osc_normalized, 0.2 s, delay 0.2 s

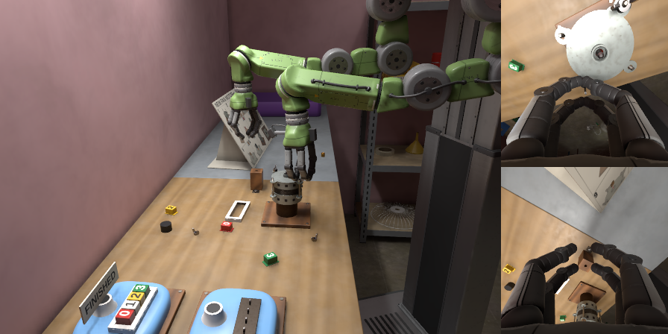R 502 -353 175, 0 0 -100, -99 -16 0, 20, tips 18 -18 146, 18 18 147, -18 18 146, -18 -18 146. L 423 6 149, -7 8 -99, -71 -70 0, 0, tips 19 3 144, 18 -9 146, -18 -4 144, -18 4 144. Base. Camera 768 906 563, -20 -91 -37, -97 23 -4

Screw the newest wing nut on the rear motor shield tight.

[0.000, 0.002, 0.001, 0.000, 0.000, 0.000, 0.68, 0.000, 0.000, 0.000, 0.000, 0.000, 0.000, 0.000, 0.000, 0.000, 0.000, 0.000, 0.000, 0.003, -0.001, 0.000, -0.005, 0.000, -0.002, 1.00, 0.000, 0.044, 0.018, 0.000, -0.075, 0.026, 0.000, -0.067, 0.027, 0.000, 0.068, 0.028, 0.000, 0.000, 0.000]
